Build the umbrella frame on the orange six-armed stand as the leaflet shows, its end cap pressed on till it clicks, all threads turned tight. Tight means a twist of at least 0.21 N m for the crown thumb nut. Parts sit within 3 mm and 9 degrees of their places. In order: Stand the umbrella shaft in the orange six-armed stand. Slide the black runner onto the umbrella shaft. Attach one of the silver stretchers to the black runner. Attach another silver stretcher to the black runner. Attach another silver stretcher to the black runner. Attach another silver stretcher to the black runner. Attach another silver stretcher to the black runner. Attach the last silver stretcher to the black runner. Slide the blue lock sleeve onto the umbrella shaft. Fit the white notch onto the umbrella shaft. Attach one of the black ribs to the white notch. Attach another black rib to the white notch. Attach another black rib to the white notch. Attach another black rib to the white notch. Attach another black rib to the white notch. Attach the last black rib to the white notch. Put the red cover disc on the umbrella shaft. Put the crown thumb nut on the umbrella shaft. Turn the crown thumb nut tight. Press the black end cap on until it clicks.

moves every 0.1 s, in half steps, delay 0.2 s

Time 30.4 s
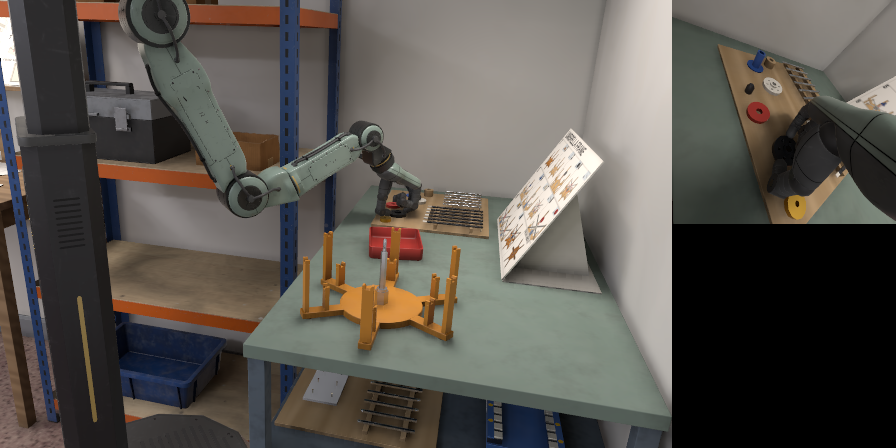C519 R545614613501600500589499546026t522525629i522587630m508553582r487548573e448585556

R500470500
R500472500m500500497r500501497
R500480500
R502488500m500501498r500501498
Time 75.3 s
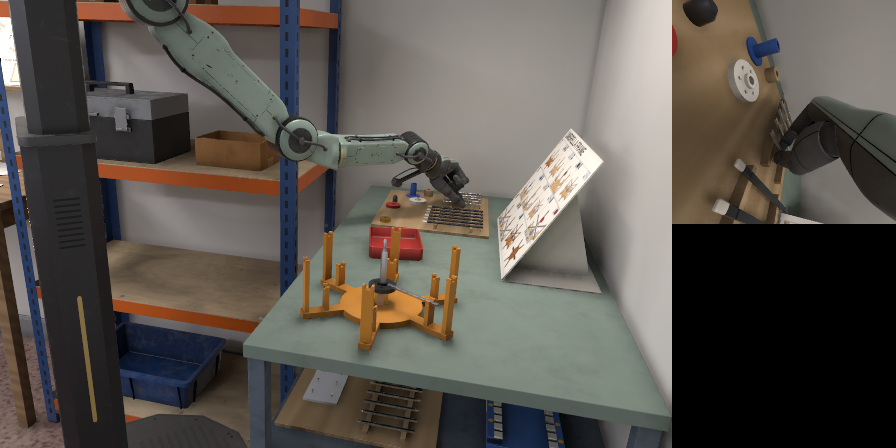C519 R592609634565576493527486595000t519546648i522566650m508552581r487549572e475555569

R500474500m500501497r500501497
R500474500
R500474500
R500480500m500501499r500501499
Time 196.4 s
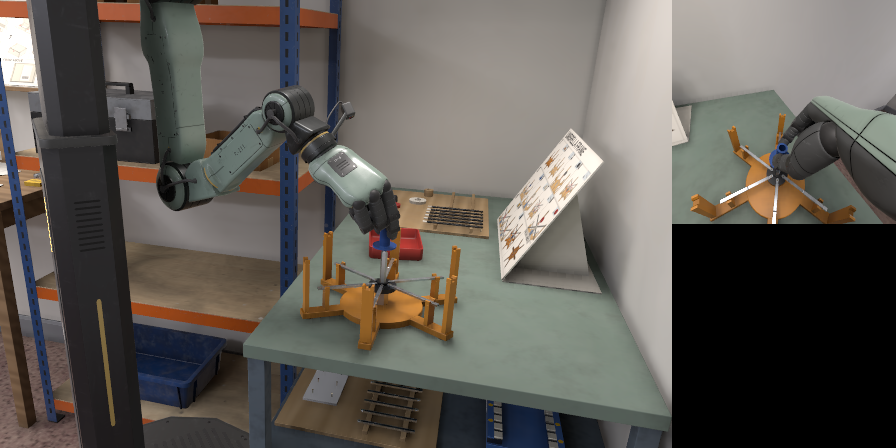C519 R522577476540589523551499414003t520541648i522572650m508554576r487551568e423575531

R500512500
R500510500
R500508500
R500508500
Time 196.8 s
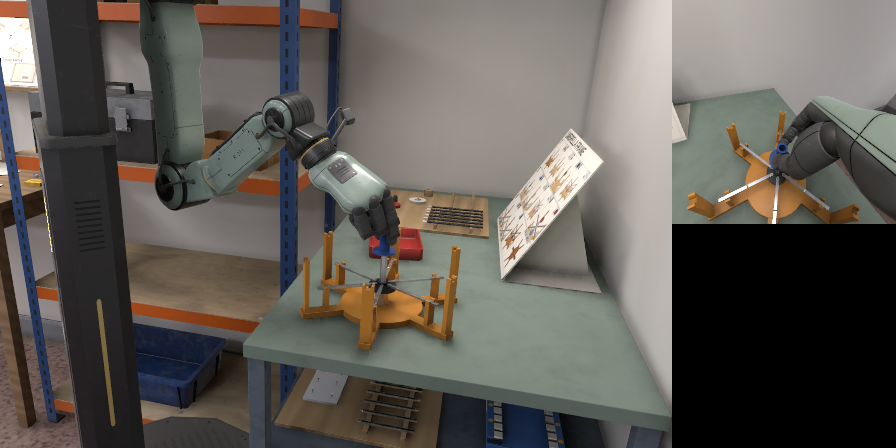C519 R522580476540589523551499414003t520541648i522572650m508554576r487551568e422575532

hold
hold
hold
R500516502
R500534502
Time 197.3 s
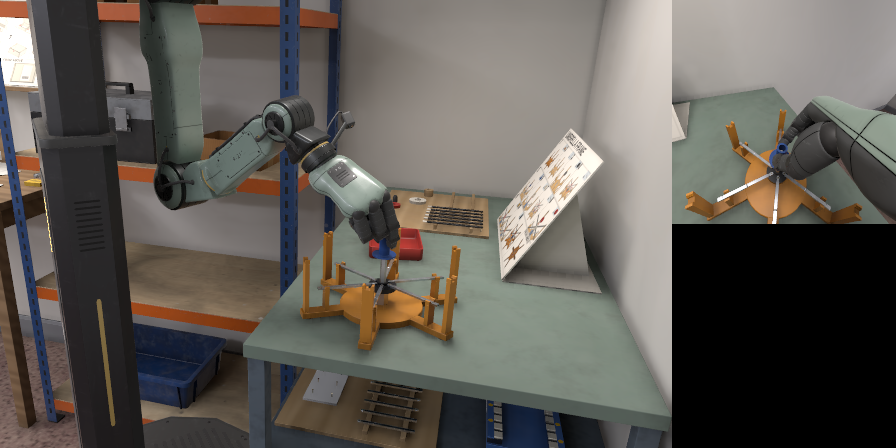C519 R522581476540589523551499414003t520541648i522572650m508554576r487551568e421575533

R498542500
R498540500
R500538500
R500532500
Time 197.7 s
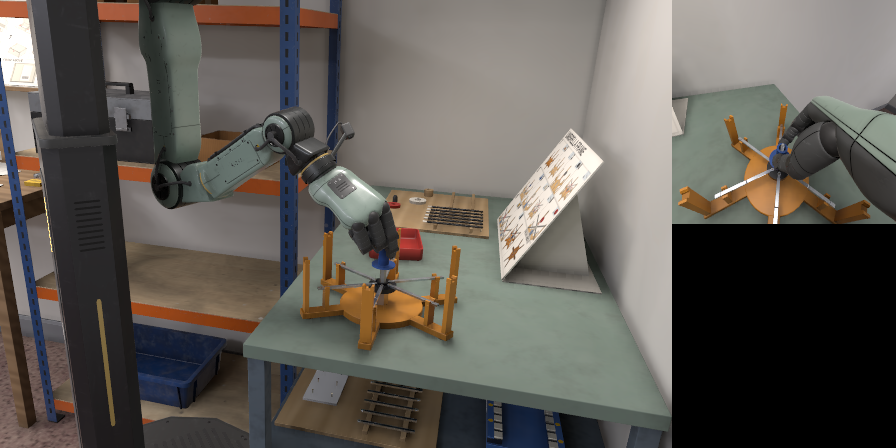C519 R522588476540589523551500414003t520541648i522572650m508554576r487551568e418575535

R500518500
hold
hold
Rt502508498i501492498
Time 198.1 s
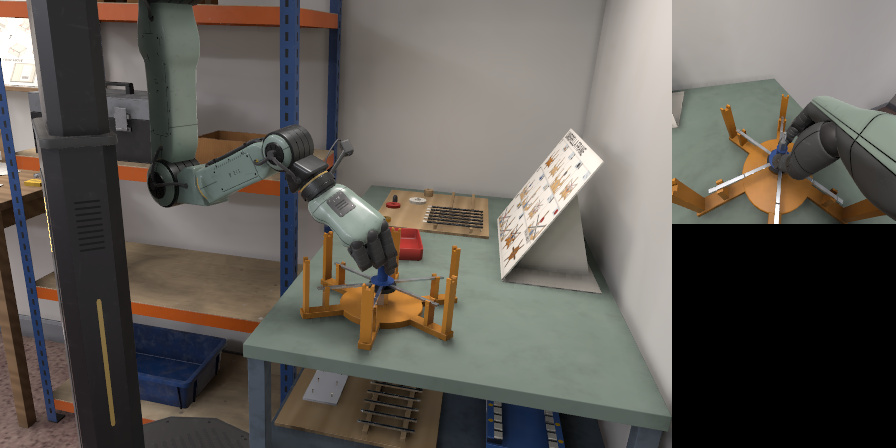C519 R522594476540589523551499414003t520541648i522572650m508554576r487551568e416575536

Rt500503499i500497499
Rt500499500i500501500
hold
Rt500499500i500501500
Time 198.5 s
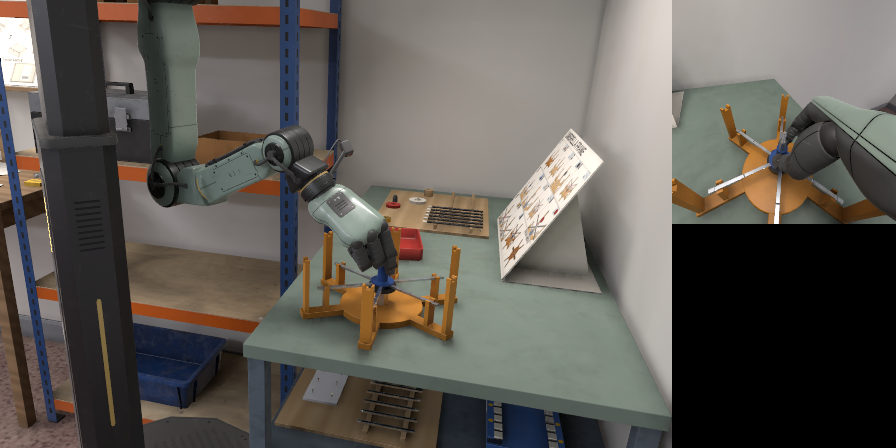C519 R522594476540589523551499414004t520540648i521573650m508554576r487551568e416575537

Rt500499500
Rt500497500i499503500
Rt500493500i499506500m500499503r500499503
Rt500493500i499506500m500497505r500498507
Rm500499508r500497508
Rr500499507
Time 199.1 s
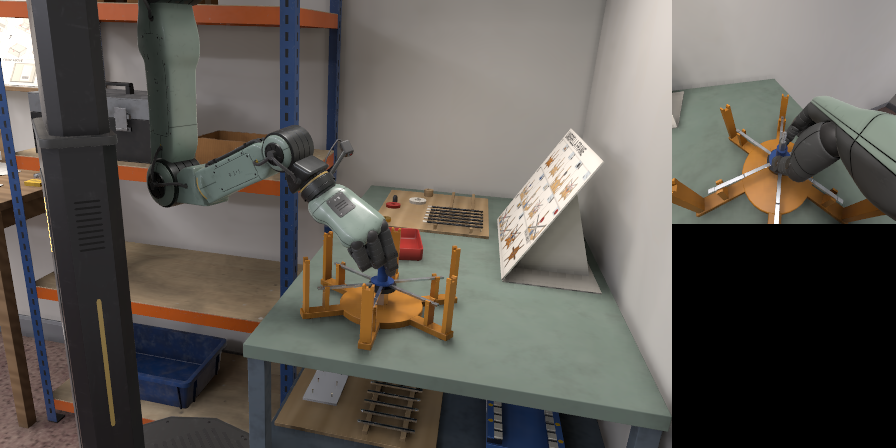C519 R522594476540589523551499414011t520536648i521577650m508554577r487551568e416575537

Ri500501500m500500504r500499505
Rm500500503r500500503
Rr500500502
Rm499500503
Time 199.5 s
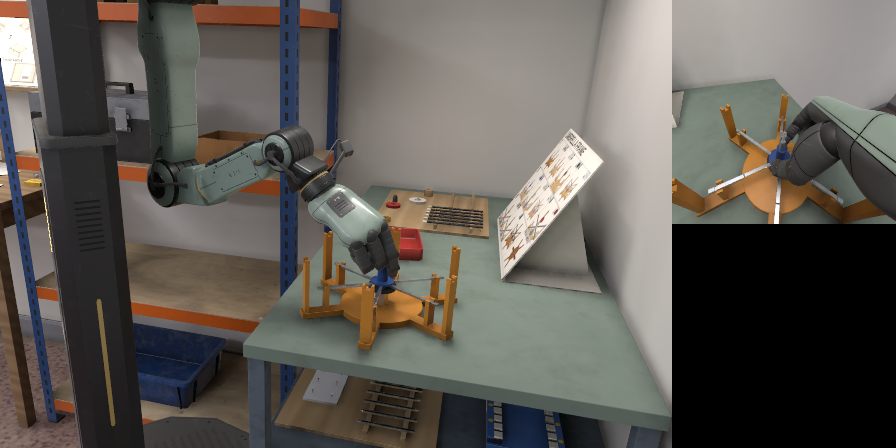C519 R522594476540589523551499414016t520531648i520582650m508552585r487548578e416575537

hold
Rm500500503
Rm500501502
Rt500495502i499506502
Rt499482503i498520502
Rt500470502i499533500
Rt501467499i500534497
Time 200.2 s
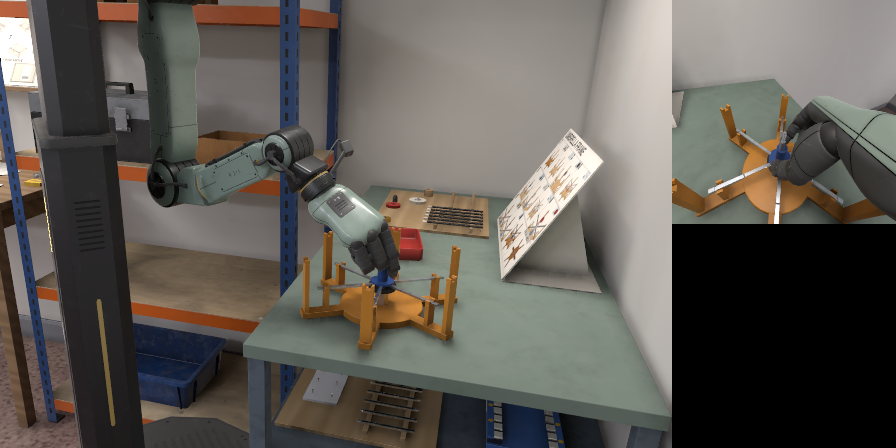C519 R522594476540589523551499414022t519528649i520586651m508552590r487549580e416575537

Rt501473496i501522496
hold
Ri500503499
hold
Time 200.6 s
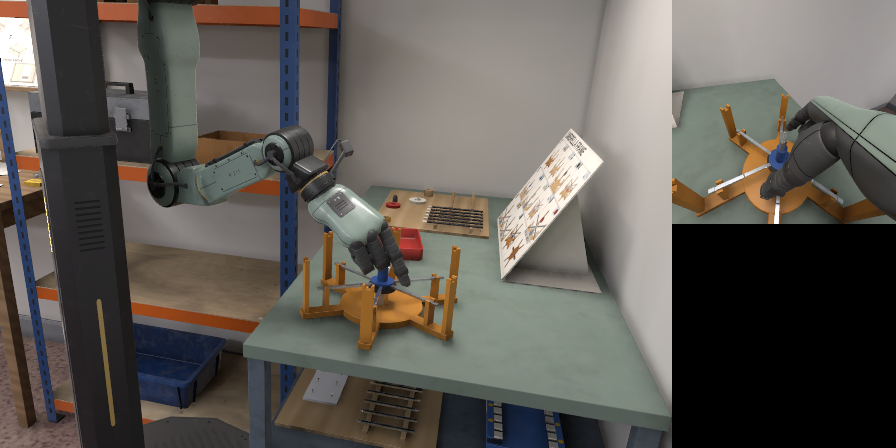C519 R522594476540589523551499414074t520494649i519622649m508552590r487549580e416575537

hold
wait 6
R498474500t500506501i500493502
R496448498t500509501i500489502
R494432496t500512501i500488501
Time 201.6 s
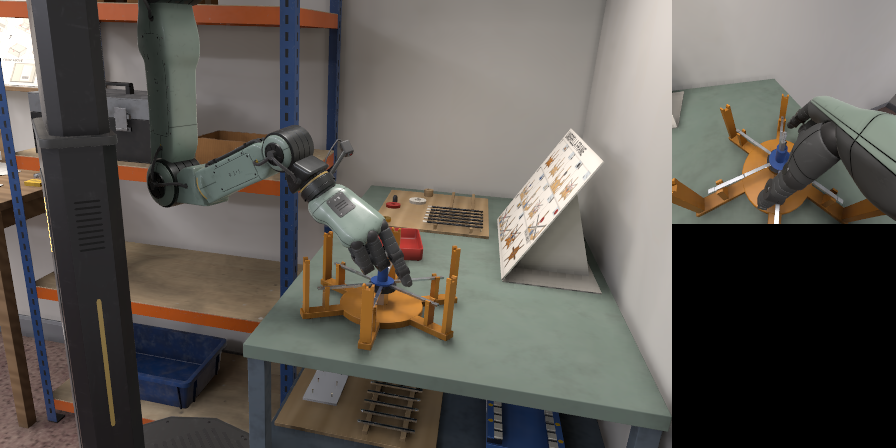C519 R522594476540589523551499414083t520487647i520625648m508552590r487549580e416575537

R496428498t500511500i500489500
R500442506500498500500t500511500i500490500
R503462520498492502500t500510500i500490498
R512484550498482504500t500509497i500490492
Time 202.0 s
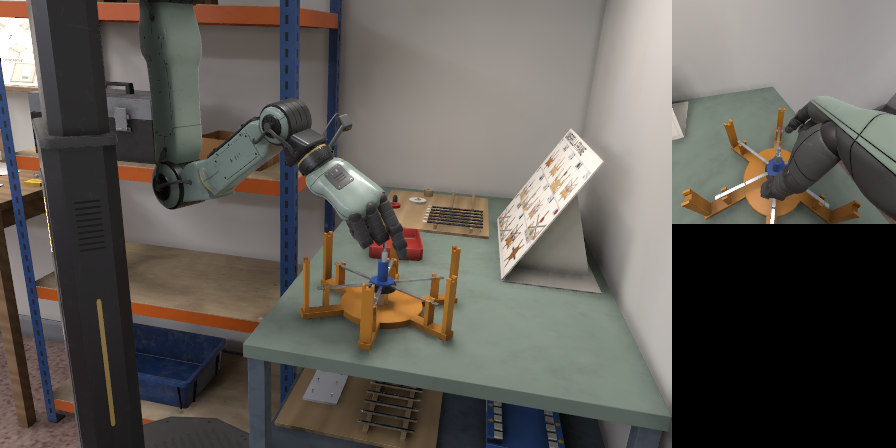C519 R521578476541588523551499414060t520502649i520609650m508552590r487549580e422575532

R522500579498472504500t500510490i501491489
R527512601496464504500t501511484i500495492
R532516615496460504500i501496492
R534520621496458506500t500503499i501495497m500500499
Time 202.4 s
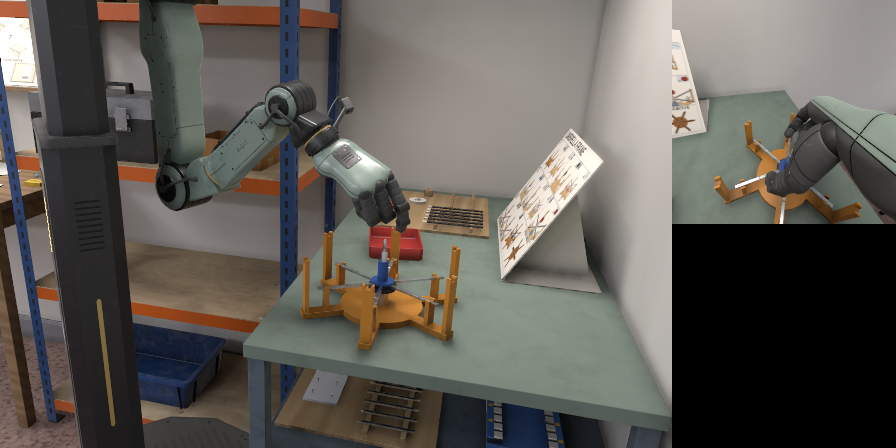C519 R524576486535590526561499421042t520513645i520596642m508552590r487549580e422575532

R534522623496456506500t500501498i501498496m501500500
R534522623496456506500t500500498m500500501
R534522621496456506500i500501498m500500501
R536524621494456504500
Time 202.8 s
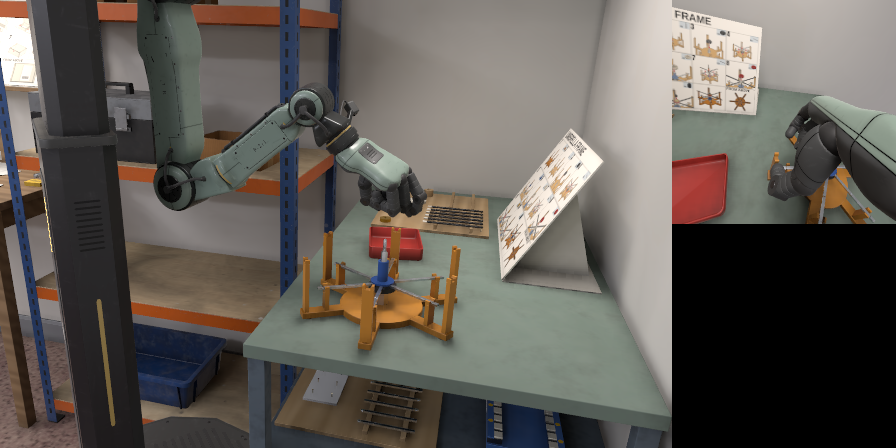C519 R532581516520593531585499447032t521521634i521591635m508552589r487549580e423575532

R536524623494456504500
R534524625494456504500
R534524625494456502500
R534524625492456502500
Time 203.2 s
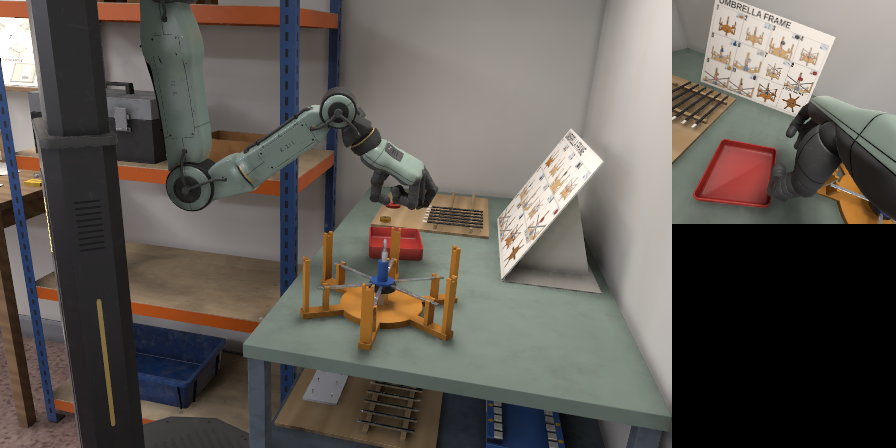C519 R539586543505595530598501478032t521521632i521592634m508552590r487549580e432574533

R534524623492456502500
R534524625492456500500
R532522627492456498500
R530522627492456498500
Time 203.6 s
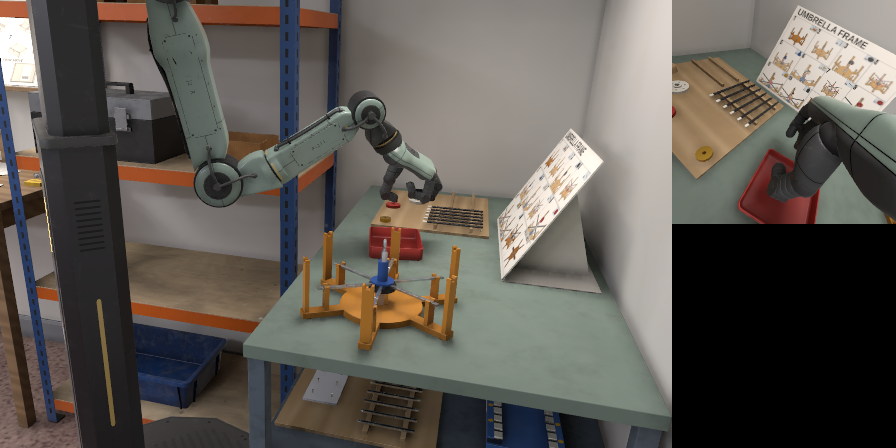C519 R545591567495597524600503508032t521521632i521592634m508552590r487549580e442573536

R530522627492456496500
R528522627492456494500
R526520627492458494500
R526520627494458492500
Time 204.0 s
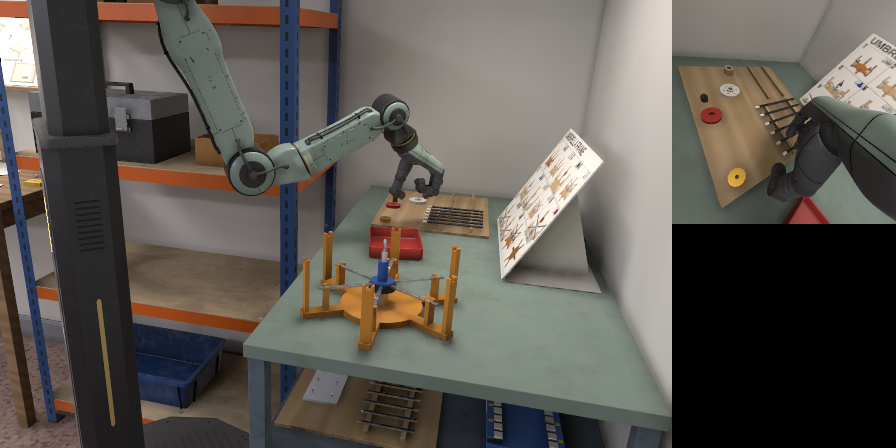C519 R553597598489599512590504544032t521521632i521592634m508552590r487549580e459566548

R524520625494458490500
R520516615496460488500
R517514605498464488500
R511514588498472490500
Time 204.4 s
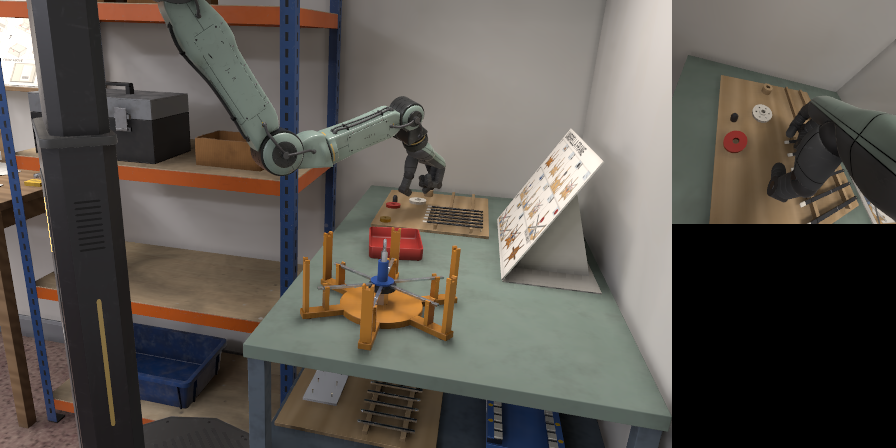C519 R559601625492600502571504571032t521521632i521592634m508552590r487549580e472557561

R508512570500478490500
R507512548502484492500
R505514528502490494500
R504510512
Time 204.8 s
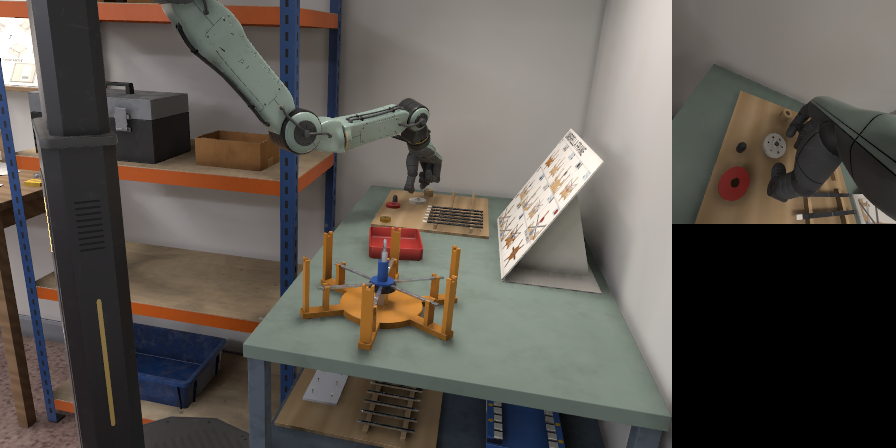C519 R562605643498600499555502584032t521521632i521592634m508552590r487549580e478549570

hold
hold
hold
R500500500
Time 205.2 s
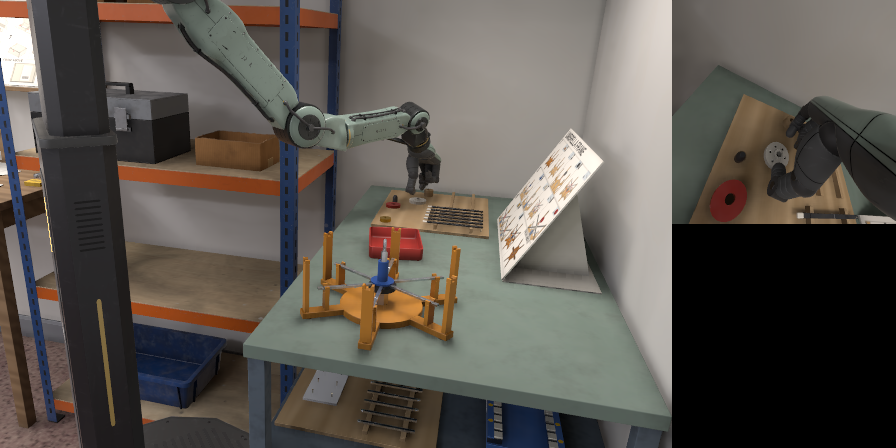C519 R562606646500600500552500585032t521521632i521592634m508552590r487549580e479548571

hold
hold
R500516500
R500530500
R500532500
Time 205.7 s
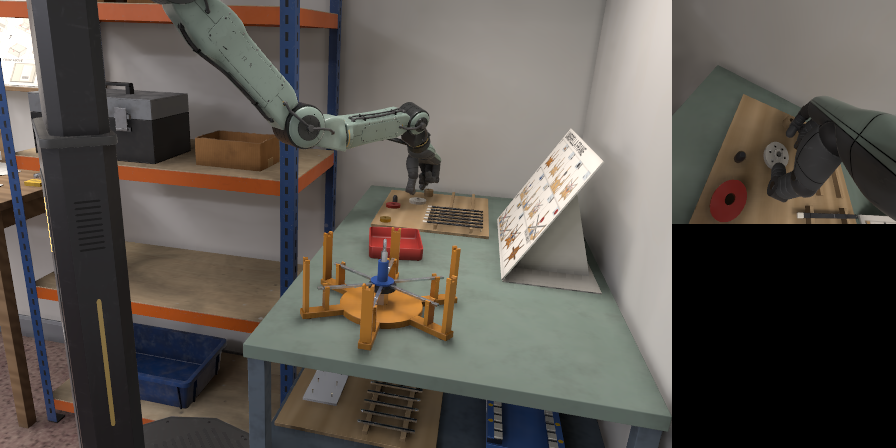C519 R562607646500600500552500585032t521521632i521592634m508552590r487549580e479548571

R500526500
R500516500
hold
hold
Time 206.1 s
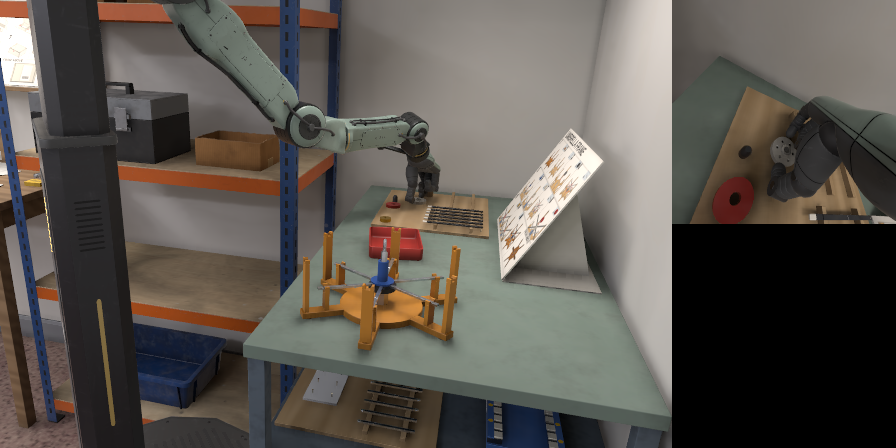C519 R563613646500600500552500585032t521521632i521592634m508552590r487549580e479548571

R500510500t501502497i501499497
R500518500t501505497i501495497
R498514498
Ri501495500
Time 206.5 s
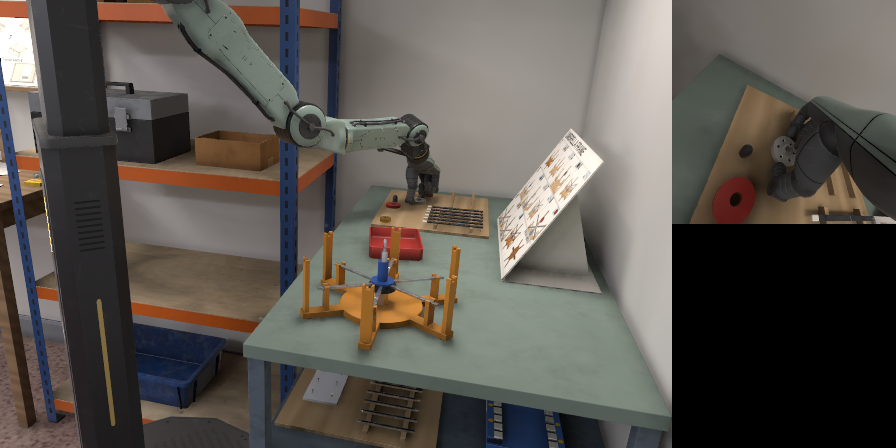C519 R563614646501600500552500585031t521522630i522591631m508552590r487549580e479547571

Rt500502501i500497499m500500499
Rt500509499i501490497m500500496r500500497
Rt501516497i502484495r500500496
Rt502518496i503483494m500500496
R500502500t502519493i503481493m500500496r500500497
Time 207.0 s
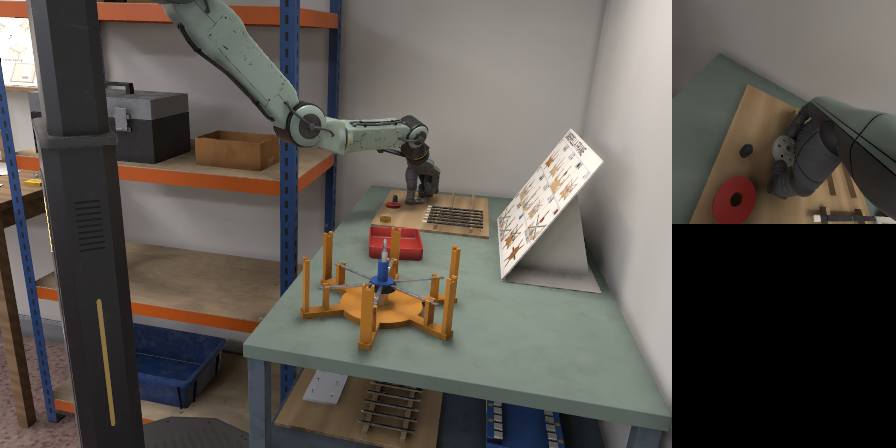C519 R563615646501600500552500585026t521525629i522588630m508553588r487549578e479547571

R498496500m500500496r500500497
R498486500m500500496r500500497
R500474500m500500496r500501497
R500470500m500500496r500501497
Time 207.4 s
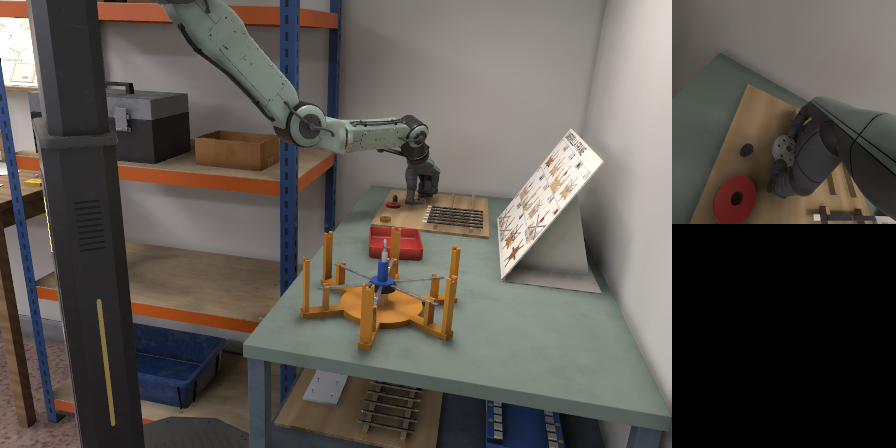C519 R562614646500600500552500585026t522525629i522588630m508553583r487549574e479548571

R500472500
R500480500m500501497r500501497
R502488500
R502494500
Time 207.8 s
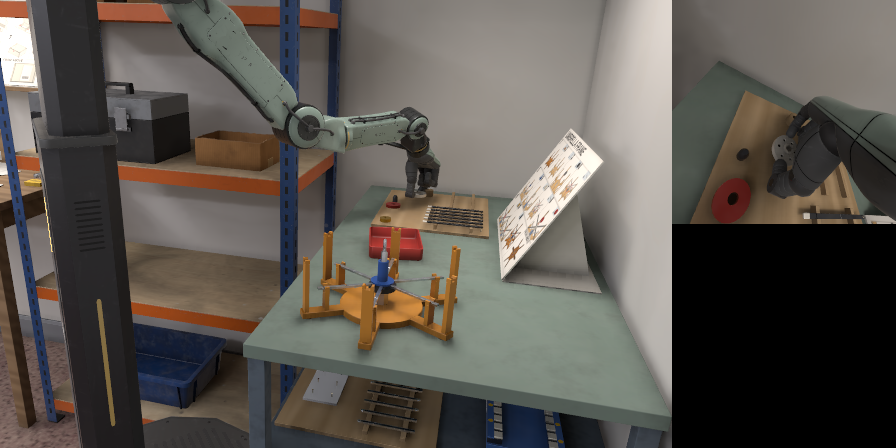C519 R562608646500600500552500585026t522525629i522588630m508553578r487550570e478548571

Rm500501499r500501498
hold
hold
R496484486500502502500
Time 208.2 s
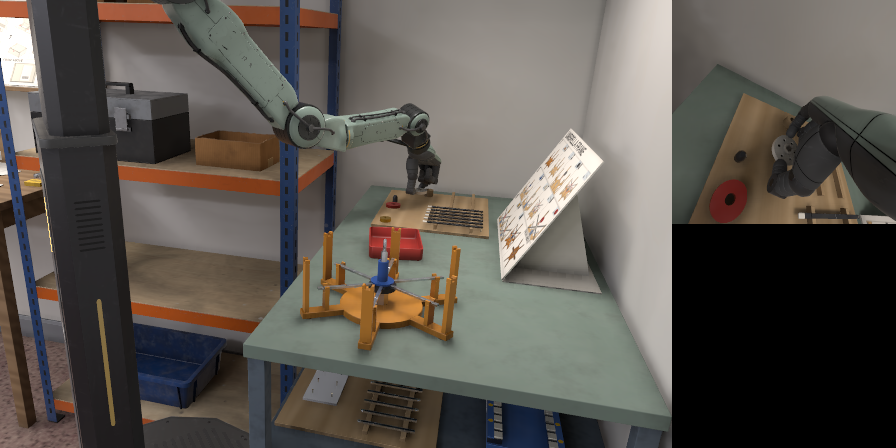C519 R563607646500600500552500585027t522525629i522588630m508554576r487551568e479548571

R495468470500506502500
R492464442498512502500
R487468416498518504500
R483472395498524504500
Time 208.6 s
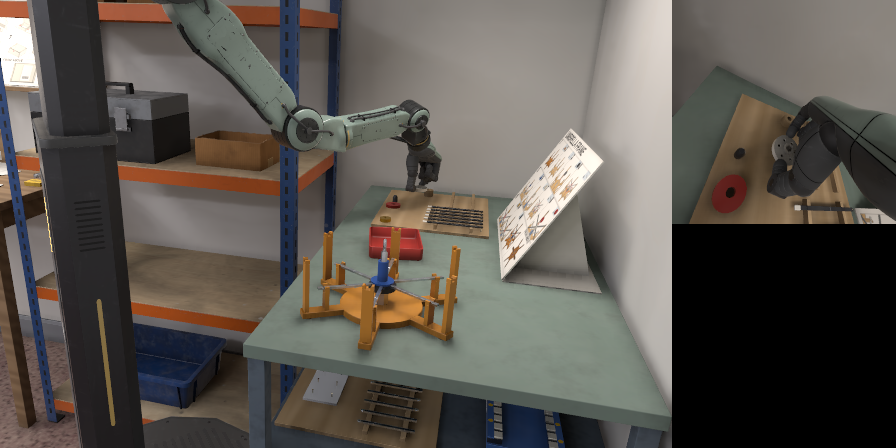C519 R562602641500600500555500583027t522525629i522588630m508555576r487551567e476552567

R480476383496528504500
R478478375496528504500
R476480373498530504500
R474482373498532504500
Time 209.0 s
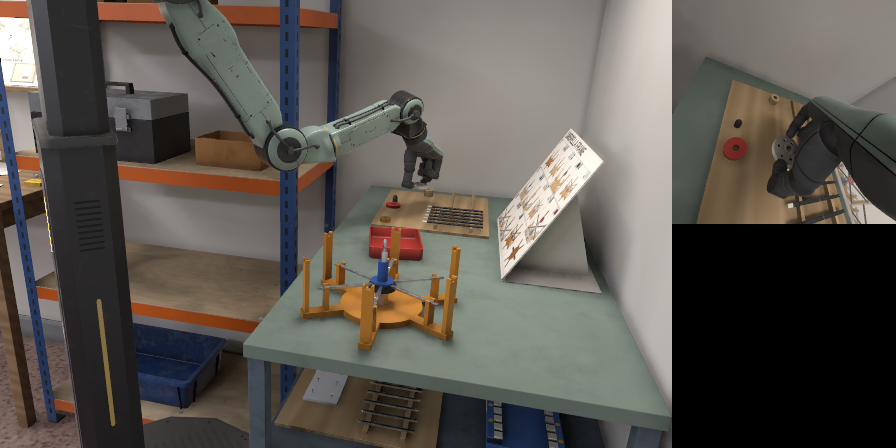C519 R558597621498600499568502573027t522525629i522588630m508554576r487551567e468560557

R472482373496532502500
R472482373496532502500
R472482375498532502500
R472480375498532500500
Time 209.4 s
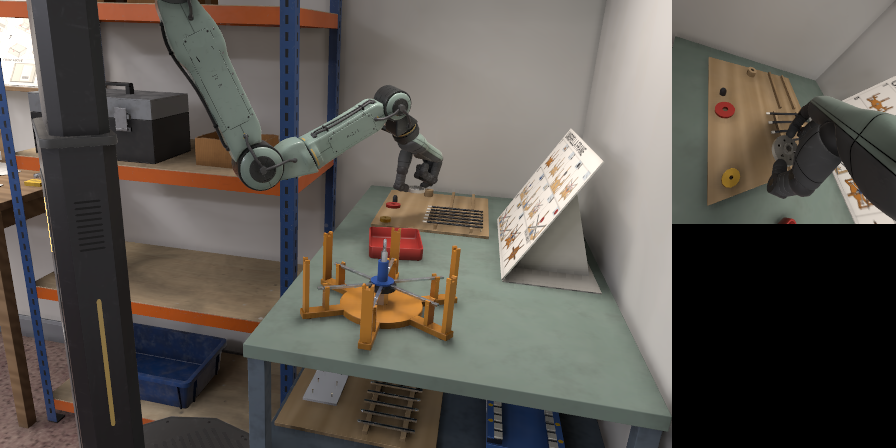C519 R551591590497600499585503553027t522525629i522588630m508554576r487551567e454569543

R470478375496532500500
R468478375496532500500
R470476375496532500500
R470474375498534500500
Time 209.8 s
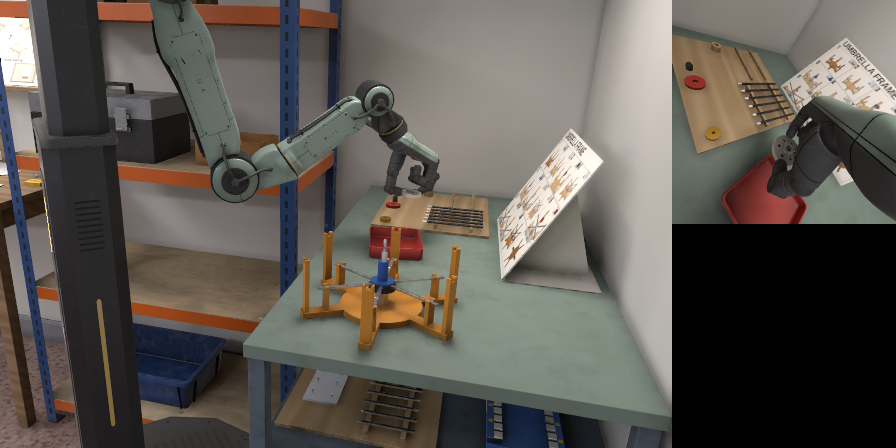C519 R544587562498600500595502530027t522525629i522588630m508554576r487551567e443572536

R470474375498534500500
R470474375496532500500
R470474377496532500500
R470476375496532500500
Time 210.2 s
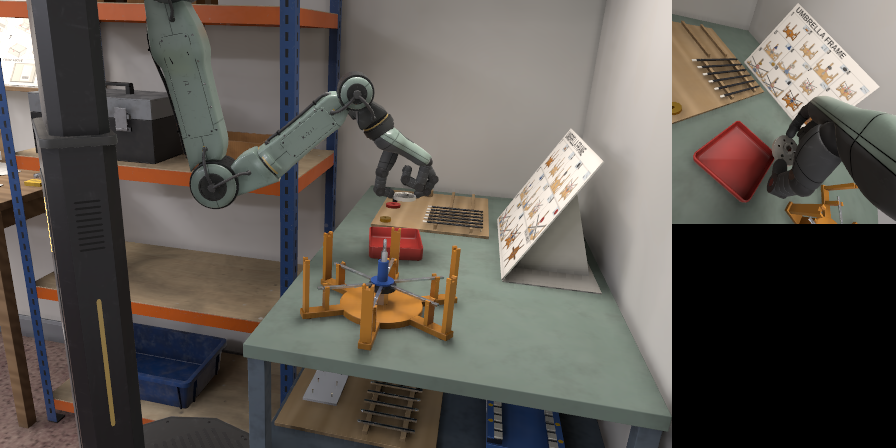C519 R537581535499600500600501505027t522525629i522588630m508554576r487551567e437574531

R470478375498532500500
R470480375498530500500
R474482375498528500500
R475490387498526502500
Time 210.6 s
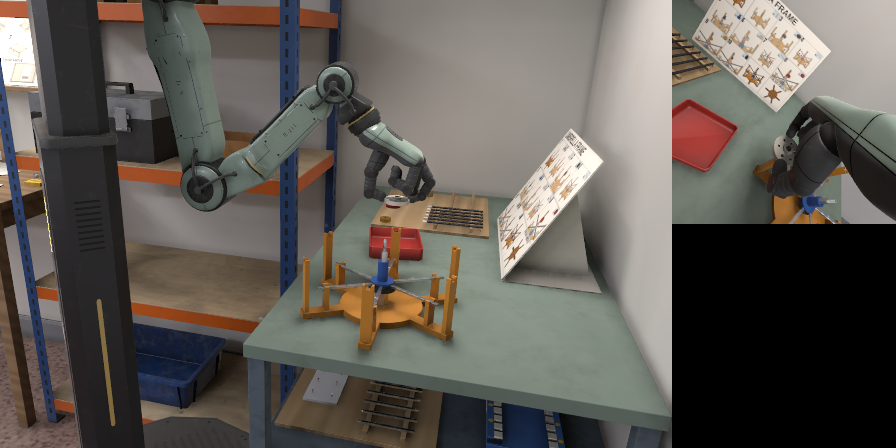C519 R531576511500600500599500484027t522525629i522588630m508554576r487551567e436574529

R479498399498524502500
R484510419498520502500
R488520438498514500500
R493528462498508500500
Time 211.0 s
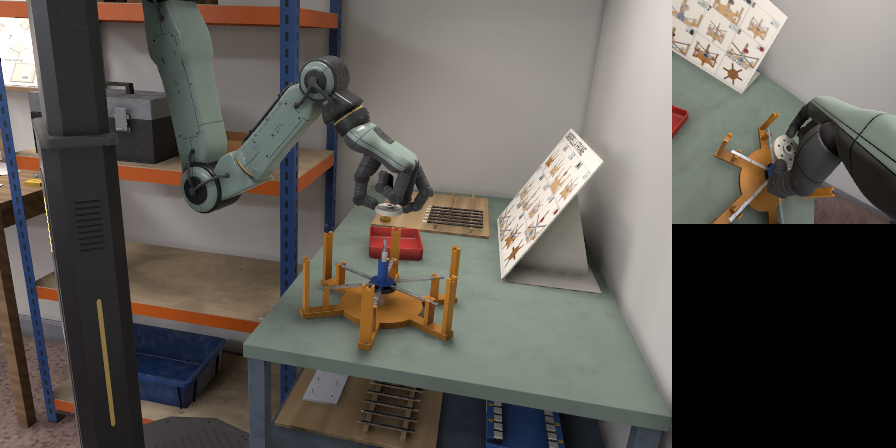C519 R524574484500600500593500463027t522525629i522588630m508554576r487551567e438573522

R496532484
R498522494498502500500
hold
hold
